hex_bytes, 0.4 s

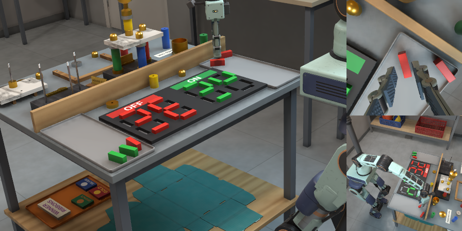R 97 686 1936, 1 100 0, 0 0 100, 30. Base. Camera 750, -4 43 90, 100 8 0

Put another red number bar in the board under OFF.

7FD80F821800800800C7C800800800
